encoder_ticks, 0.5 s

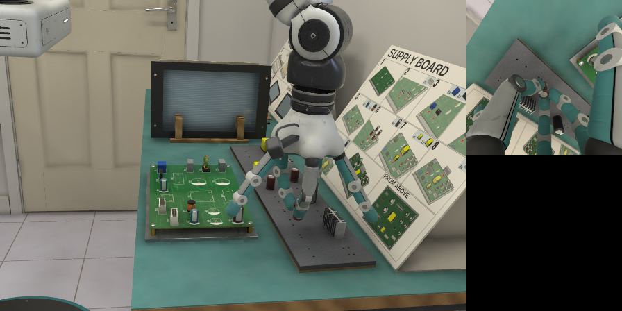R joints 34 53 85 0 42 -117, 581 -336 64, 0 0 -100, 12 99 0, 10, tips 0 -13 146, 100 -33 139, 7 10 147, -8 11 146, -101 -33 139. Torso joints 746. Base. Camera 366 -926 376, 17 92 -36, 99 -16 7
2429,2650,3011,2054,2524,719,10,0,-13,146,100,-33,139,7,10,147,-8,11,146,-101,-33,139,746,0,0,2048

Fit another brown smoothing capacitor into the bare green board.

2472,2518,3242,2065,2434,694,0,0,7,133,93,-30,144,-4,-6,134,3,-3,135,-100,-32,140,746,0,0,2048
